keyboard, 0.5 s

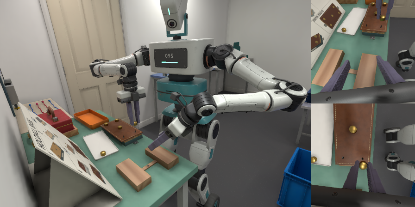R -130 370 765, 0 100 0, 81 0 58, 22. L -20 379 588, -62 71 35, 49 0 87, 76. Base. Camera 1281, -2 34 94, 100 7 0

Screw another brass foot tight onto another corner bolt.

R> a3 f37 w2 q2 x10
